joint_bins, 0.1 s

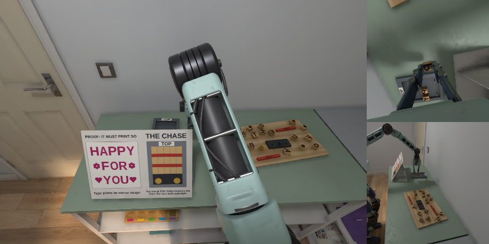R joints -21 55 -21 78 21 51 82, 616 78 904, -1 -1 -100, -100 -4 1, 29. Torso joints 429. Base. Camera 1 133 1568, 71 -2 -71, -3 -100 0

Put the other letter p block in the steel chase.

123 138 127 108 129 139 143 43 128 128 128 128
